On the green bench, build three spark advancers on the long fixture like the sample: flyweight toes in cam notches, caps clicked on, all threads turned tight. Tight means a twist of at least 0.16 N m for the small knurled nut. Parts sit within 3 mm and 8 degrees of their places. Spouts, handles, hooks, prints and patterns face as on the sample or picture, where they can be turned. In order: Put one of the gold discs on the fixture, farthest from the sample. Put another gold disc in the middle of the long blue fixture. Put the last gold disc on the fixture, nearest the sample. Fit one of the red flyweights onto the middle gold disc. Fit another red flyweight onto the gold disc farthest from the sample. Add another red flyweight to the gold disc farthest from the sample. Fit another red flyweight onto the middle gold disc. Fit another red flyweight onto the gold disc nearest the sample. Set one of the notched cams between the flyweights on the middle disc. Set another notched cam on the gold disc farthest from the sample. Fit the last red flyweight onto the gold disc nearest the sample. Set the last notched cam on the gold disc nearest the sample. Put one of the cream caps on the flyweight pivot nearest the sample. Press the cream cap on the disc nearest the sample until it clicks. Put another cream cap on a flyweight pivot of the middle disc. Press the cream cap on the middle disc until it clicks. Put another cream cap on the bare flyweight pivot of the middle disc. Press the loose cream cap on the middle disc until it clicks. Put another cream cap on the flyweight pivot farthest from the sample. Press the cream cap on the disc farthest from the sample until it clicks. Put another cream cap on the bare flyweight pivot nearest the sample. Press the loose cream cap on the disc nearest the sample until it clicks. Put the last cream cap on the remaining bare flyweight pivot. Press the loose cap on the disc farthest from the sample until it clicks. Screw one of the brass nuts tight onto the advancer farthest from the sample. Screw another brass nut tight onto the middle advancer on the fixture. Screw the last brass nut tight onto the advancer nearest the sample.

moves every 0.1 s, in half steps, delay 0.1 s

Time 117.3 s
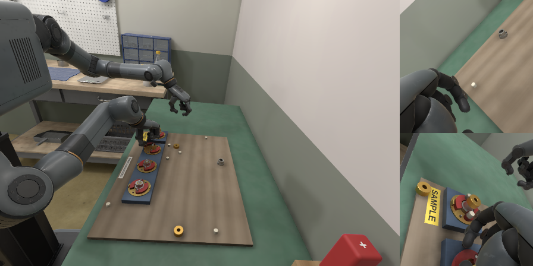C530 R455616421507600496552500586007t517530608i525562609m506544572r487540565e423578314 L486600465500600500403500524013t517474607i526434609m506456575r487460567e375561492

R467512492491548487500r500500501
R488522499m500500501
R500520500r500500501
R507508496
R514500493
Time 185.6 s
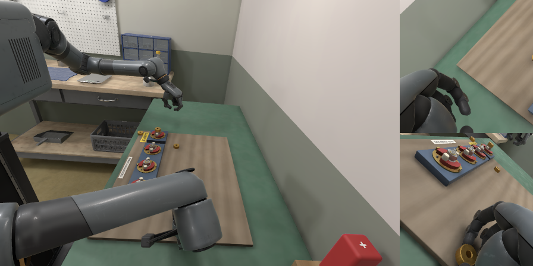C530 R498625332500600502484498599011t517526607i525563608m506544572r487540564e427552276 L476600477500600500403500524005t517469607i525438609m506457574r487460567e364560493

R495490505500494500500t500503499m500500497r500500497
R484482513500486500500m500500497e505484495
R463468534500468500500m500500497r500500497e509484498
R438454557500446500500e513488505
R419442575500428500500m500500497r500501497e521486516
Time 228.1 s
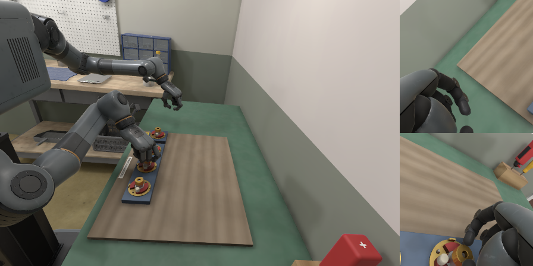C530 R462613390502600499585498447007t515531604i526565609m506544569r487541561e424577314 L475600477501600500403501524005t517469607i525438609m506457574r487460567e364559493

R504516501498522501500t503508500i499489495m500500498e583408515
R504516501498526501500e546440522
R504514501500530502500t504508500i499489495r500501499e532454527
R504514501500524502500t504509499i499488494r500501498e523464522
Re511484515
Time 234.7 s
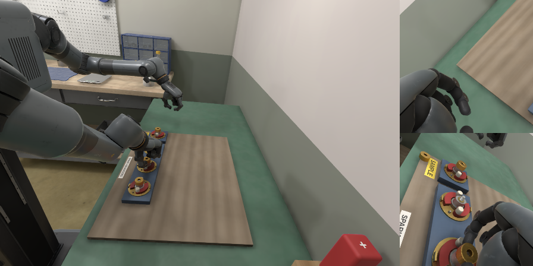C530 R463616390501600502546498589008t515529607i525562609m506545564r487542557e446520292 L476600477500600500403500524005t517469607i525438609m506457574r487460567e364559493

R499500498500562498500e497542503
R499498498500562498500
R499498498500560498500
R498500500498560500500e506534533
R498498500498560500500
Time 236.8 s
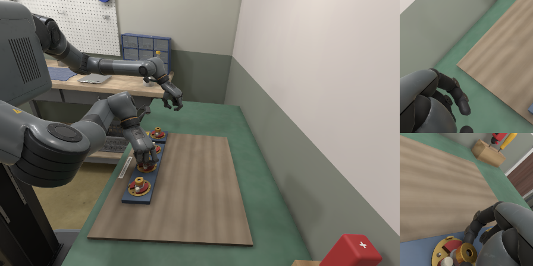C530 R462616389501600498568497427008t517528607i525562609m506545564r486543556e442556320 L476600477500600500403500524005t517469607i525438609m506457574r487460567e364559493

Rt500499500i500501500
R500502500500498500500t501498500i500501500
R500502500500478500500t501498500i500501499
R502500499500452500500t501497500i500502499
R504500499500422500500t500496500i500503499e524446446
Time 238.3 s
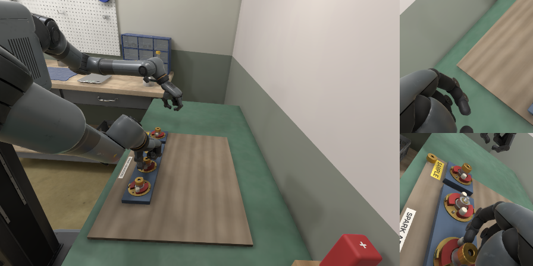C530 R463616390501600502524498597016t517524608i526569609m506544574r487540566e447517294 L476600476500600500403500524005t517469607i525438609m506457574r487460567e364559493

R503498505501392502500e517448605
R501498502500412502500
R500500500498436501500
R500498500500466500500
R500498500500490500500
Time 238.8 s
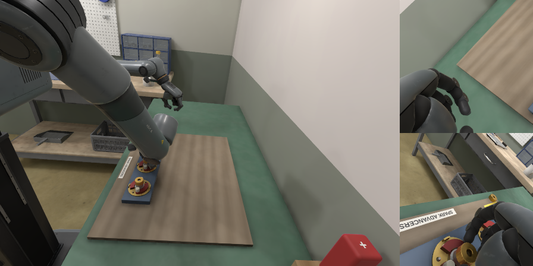C530 R463616391499600502447498585016t518524608i526569609m506544575r487540567e451505317 L476600477500600500403500524005t517469607i525438609m506457574r487460567e364560493

hold
hold
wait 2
R498500500
hold
hold
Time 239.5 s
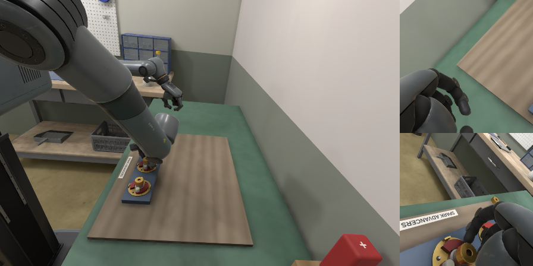C530 R463616391498600502446498584016t518524608i526569609m506544575r487540567e451505318 L476600477500600500403500524005t517469607i525438609m506457574r487460567e364559493

hold
Rt500505500i500495500
R500500502
Ri500495500
Rt500498500i500499500
Rt500505498i499494497m500500499r500500499
R500500500500502500500t501512495i499488494m500500497r500500497
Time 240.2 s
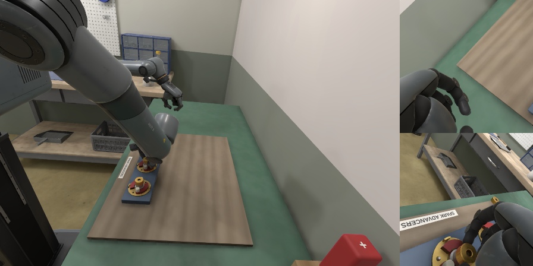C530 R463616391499600502446498584012t517526608i526565609m506544575r487540567e451505318 L476600477500600500403500524005t517469607i525438609m506457574r487460567e364559493

R500500500500508500500t502517493i499485492
R500498500500514500500m500500497r500500497
R502498500500518500500t503517493i499484492m500500497r500500497
R502498500500518500500m500500497r500500497
Ri499484491m500500497r500500497
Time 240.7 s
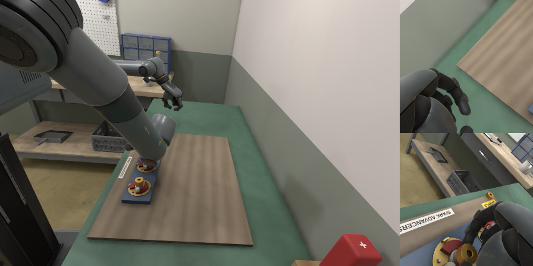C530 R463616391498600502456497590009t516528607i525563609m506544570r487540562e451505315 L476600477500600500403500524005t517469607i525438609m506457574r487460567e364559493

Rm500500497r500500497
hold
Rm500500497r500501498
R502500500498504500500
R502500500498514500500
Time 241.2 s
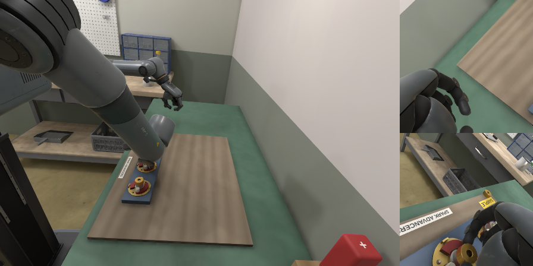C530 R463616391498600502458497591009t516528608i525563609m506544566r487541558e451505314 L476600477500600500403500524005t517469607i525438609m506457574r487460567e364559493

R502500500499526498500m500501498r500501499
R502500500500542498500
R502500499500556500500
R500498498500560500500
R500500498500560500500
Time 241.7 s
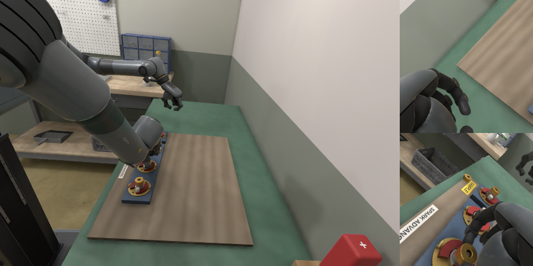C530 R463616391500600502494497600010t516528608i525563609m506545563r487542557e450507306 L476600477500600500403500524005t517469607i525438609m506457574r487460567e364559493

R501500496500562500500
R499498496498562500500
R499500498498560500500
R499500498500562500500t505517492i499483490r500501499
R499500498500562500500e493548494
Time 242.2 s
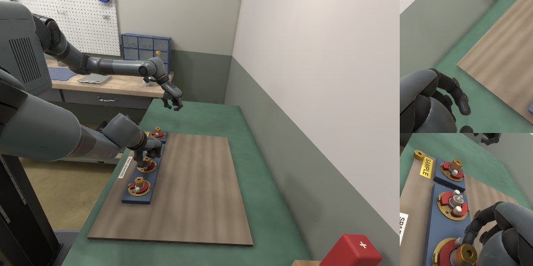C530 R463616390501600502550498586009t515528608i525563609m506545563r487542557e446520291 L476600477500600500403500524005t517469607i525438609m506457574r487460567e364559493

R499500498500560500500
R499500498498560500500e502536517
R499500498498560500500
R499500498500562500500e504538532
R499500498500562500500
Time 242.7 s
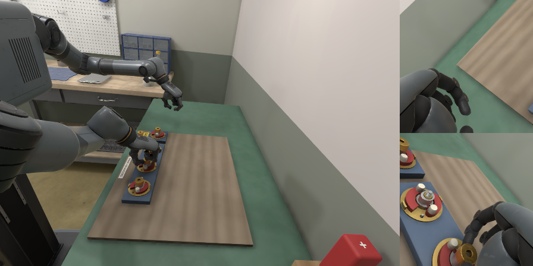C530 R463616390502600501590498544009t516528608i525563609m506545563r486543556e445532293 L476600477500600500403500524005t517469607i525438609m506457574r487460567e364559493

R499500498498562500500e506534543
R499498498498560500500
R499498498498560501500
R497498497500562502500
R497498497500564500500e492540548
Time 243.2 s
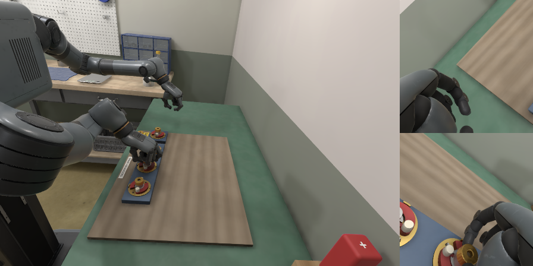C530 R463616390502600500599498487009t514529607i525563609m506545563r486543556e446543304 L476600477500600500403500524005t517469607i525438609m506457574r487460567e364559493

R497498497498560500500t509516492
R497498497498544500500
R498498500500484500500
R498498500502468500500
R500498500
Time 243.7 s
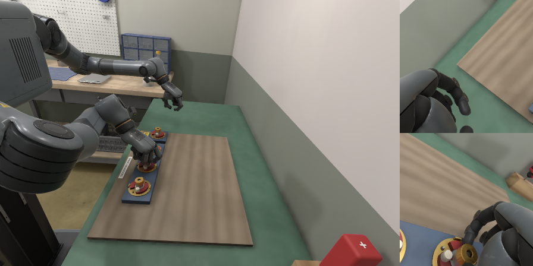C530 R462616389503600499594497465009t515529607i525563609m506545563r486543556e444550311 L476600477500600500403500524005t517469607i525438609m506457574r487460567e364559493

hold
hold
R498498501498510501500
R498498501498520501500e499508522
R498498501498524501500
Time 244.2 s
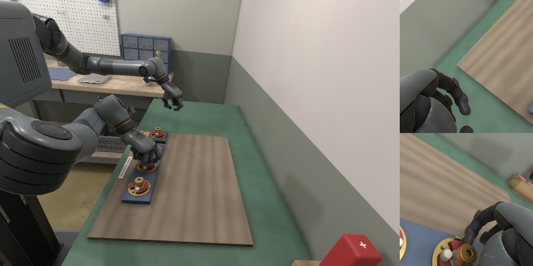C530 R462616389502600499593497462009t515529607i525563609m506545563r486543556e444550310 L476600477500600500403500524005t517469607i525438609m506457574r487460567e364559493

R498498500500524500500
R498498500500516500500
hold
Rt511517492
hold
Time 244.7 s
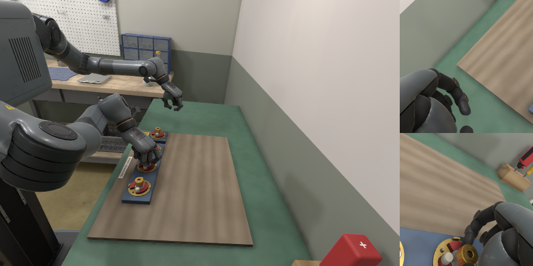C530 R462616390502600498587497451009t513529607i525563609m506545563r486543556e443552314 L476600477500600500403500524005t517469607i525438609m506457574r487460567e364559493

Rt508513495i499487493
R498498500t503504499i500495498
R500498502t500499500i500501500
Rt500498500
Rt500498500i500502500
R500492500500500500500t500497500i500502500
R500482502500498500500t501494500i500506500m500500502r500499502
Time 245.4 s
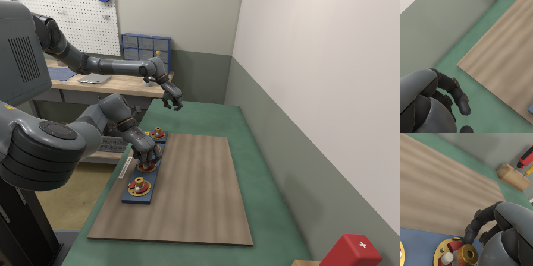C530 R462615390502600498587497450012t512526608i526565609m506545563r486543556e443552314 L476600477500600500403500524005t517469607i525438609m506457574r487460567e364559493

R494472515500488500500t503492501i501508499m500499506r500499505
R487470534500474500500t504495500m500498507r500498507
R478480564500450500500m500499507r500498506e516470527
R469494591500430500500i500501500m500500505r500499505e517466539
R461500606500418500500t501500500m500501504e514468545
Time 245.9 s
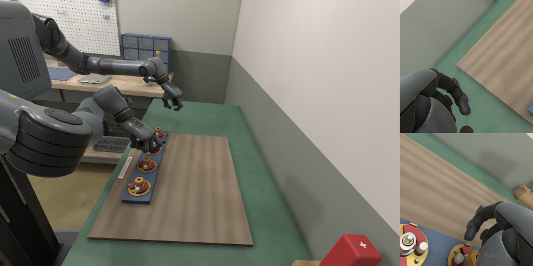C530 R459610400503600498597497477023t516519608i526573609m506543572r487540563e446548317 L476600477500600500403500524005t517469607i525438609m506457574r487460567e364559493

R459500613502414500500r500500502e510470544
R459500615501412502500e507468547
R456502617501410502500r500500501e504470550
R456512617501410502500e497482553
R460524612502414500500e492488558
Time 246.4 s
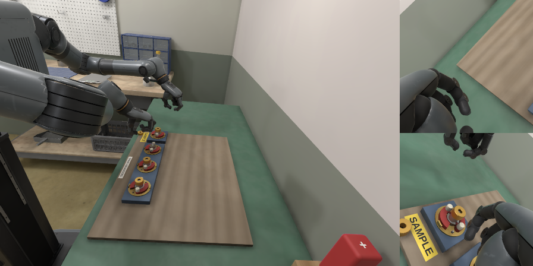C530 R448610432502600500583499556023t517519608i526574609m506544575r487540566e448539331 L476600477500600500403500524005t517469607i525438609m506457574r487460567e364559493

R466534593504430501500e487498552
R475538568504448501500e484506546
R484530537502470500500
R495520513502488500500
R500510502
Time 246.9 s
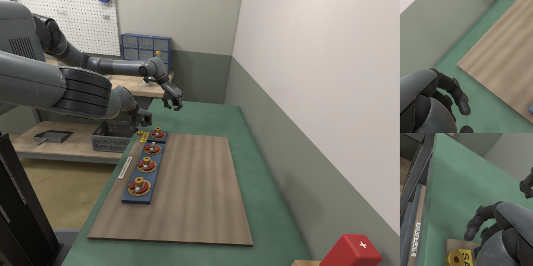C530 R441619451501600501547499588023t517519608i526574609m506544575r487540567e445538344 L476600477500600500403500524005t517469607i525438609m506457574r487460567e364559493

hold
hold
hold
Re499508498
Re494528490
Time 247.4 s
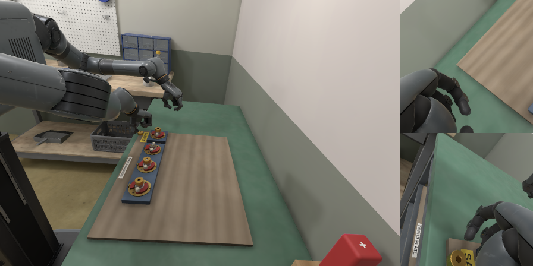C530 R441620451501600502546498589023t517519608i526574609m506544575r487540567e445539344 L476600477500600500403500524005t517469607i525438609m506457574r487460567e364559493

Re488546483
Re486548482
R502500499500500500500
Re497512495
hold
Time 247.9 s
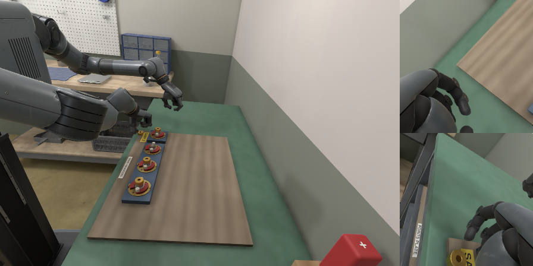C530 R441619451501600502546498589023t517519608i526574609m506544575r487540567e443548341 L476600477500600500403500524005t517469607i525438609m506457574r487460567e364559493

hold
R498502500t500501500
R498510500t500505500i499495500
R498520500
R498522500i499495500
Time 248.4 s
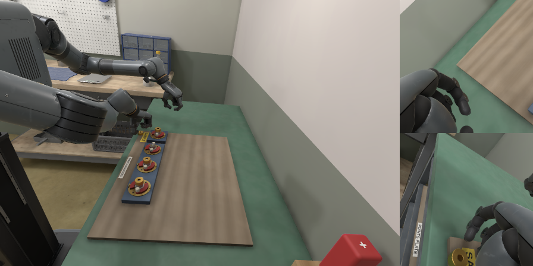C530 R441621451501600502546498589019t517522608i526571609m506544575r487540567e442549341 L476600477500600500403500524005t517469607i525438609m506457574r487460567e364560493

R498520500t500502500i499495500
R500514500i499495500
R500508500t500502500i499495500
R500504500t500503500i499495500
Rt500499500i500499500
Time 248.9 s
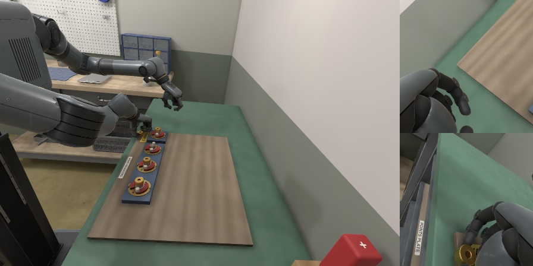C530 R441625451501600502546498589012t517525608i525564609m506544575r487540567e441552341 L476600477500600500403500524005t517469607i525438609m506457574r487460567e364560493

Rt501501499i500498499m500500499r500500499
Rt501504498i500497498m500500497r500500497
hold
Rt500504499i499496499m500500497r500500497
R500498500500498500500m500500497r500500497
R501492496500494500500m500500497r500500497
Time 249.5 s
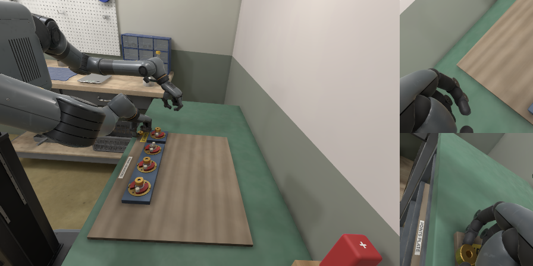C530 R441625451501600502546498589011t517527607i525564609m506544571r487540563e441552341 L476600477500600500403500524005t517469607i525438609m506457574r487460567e364560493

R504482491500488500500i500495498m500500497r500500497
R514466479500468500500
R523456467500450500500m500500497r500501497e542414471
R523458465500448502500
R520462470500454502500m500500497
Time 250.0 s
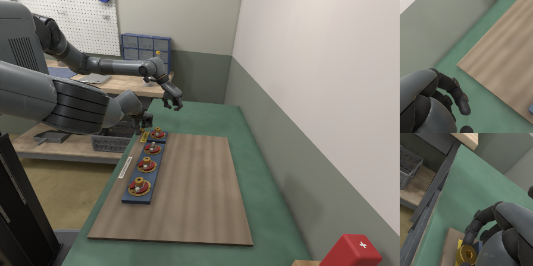C530 R445618445501600502520498598010t517527608i525563609m506544566r487541558e447541337 L476600477500600500403500524005t517469607i525438609m506457574r487460567e364559493

R517466473500458502500r500501499
R517466473500460502500e508396517
R521476474500462500500e503432511
R517490475500462500500e503496488
R514496477498462500500e503544470
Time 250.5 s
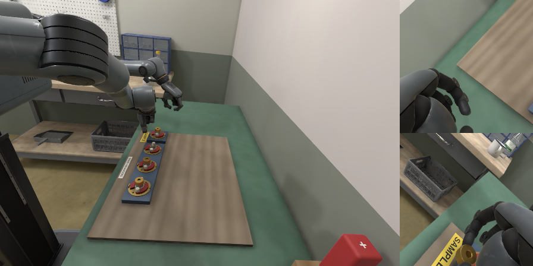C530 R450610438499600502481498598010t517527608i525563609m506544564r487542557e451517337 L476600477500600500403500524005t517469607i525438609m506457574r487460567e364559493

R515500475498462500500e501568465
R518500469498458500500e496570474
R527500459498442500500e492556490
R531500452500426502500e488542514
R532500448500418502500e487530534
